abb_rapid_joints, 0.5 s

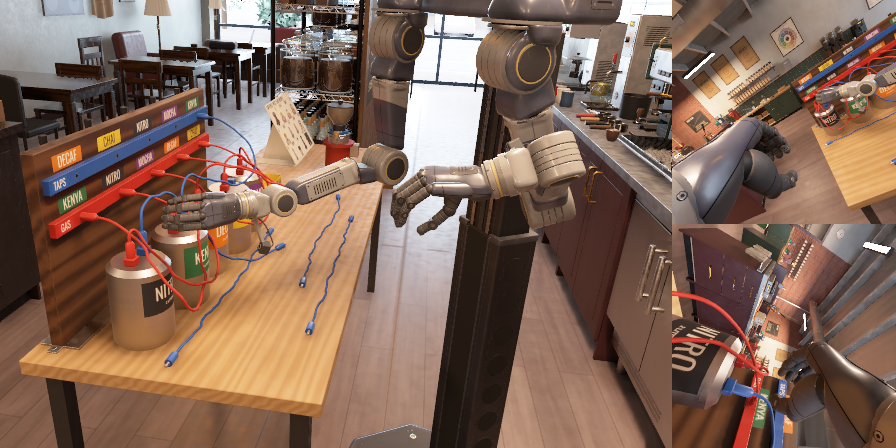R joints -14 5 3 72 7 14 -82, 615 -146 274, 88 -45 -15, 48 85 21, 28, tips 15 26 124, 21 69 126, 4 69 125, -13 68 121, -27 70 109. L joints -5 -25 67 129 90 -93 -57, 286 269 398, 37 -31 -88, -78 41 -47, 27, tips 15 -26 124, 21 -67 125, 4 -68 125, -13 -68 121, -27 -70 109. Torso joints 825. Base. Camera 743 1010 734, -37 -85 -37, -92 38 4
T_ROB_R: MoveAbsJ [-13.7,5.1,3.4,71.8,7.1,13.7,-82.1], vmax, fine, tool0;
T_ROB_R: g_MoveTo 27.9;
T_ROB_R: Set_thumb [14.9,26.2,124.3];
T_ROB_R: Set_index [20.9,69.2,125.7];
T_ROB_R: Set_middle [4.3,69.1,125.3];
T_ROB_R: Set_ring [-12.6,68.3,121.4];
T_ROB_R: Set_little [-27.4,69.6,108.9];
T_ROB_L: MoveAbsJ [-5.4,-24.9,67.1,128.8,89.6,-92.9,-56.8], vmax, fine, tool0;
T_ROB_L: g_MoveTo 26.6;
T_ROB_L: Set_thumb [15.3,-25.9,124.0];
T_ROB_L: Set_index [21.1,-67.2,125.1];
T_ROB_L: Set_middle [3.9,-67.9,125.2];
T_ROB_L: Set_ring [-12.9,-68.0,121.5];
T_ROB_L: Set_little [-27.1,-70.1,109.4];
Set_torso [824.7];
Set_base [0.0,0.0,0.0];

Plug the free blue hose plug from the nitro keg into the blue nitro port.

T_ROB_R: MoveAbsJ [-13.7,-8.1,6.9,107.9,17.1,-23.3,-81.1], vmax, fine, tool0;
T_ROB_R: g_MoveTo 26.2;
T_ROB_R: Set_thumb [15.3,25.8,124.5];
T_ROB_R: Set_index [21.0,67.8,125.6];
T_ROB_R: Set_middle [4.0,67.7,125.3];
T_ROB_R: Set_ring [-12.7,68.4,121.1];
T_ROB_R: Set_little [-28.2,69.3,109.6];
T_ROB_L: MoveAbsJ [-5.4,-24.9,67.0,128.8,89.4,-92.8,-56.8], vmax, fine, tool0;
T_ROB_L: g_MoveTo 26.8;
T_ROB_L: Set_thumb [15.2,-26.1,123.9];
T_ROB_L: Set_middle [4.0,-67.5,125.2];
T_ROB_L: Set_ring [-12.9,-68.0,121.4];
T_ROB_L: Set_little [-27.1,-70.3,109.5];
Set_base [-0.1,-0.1,0.0];
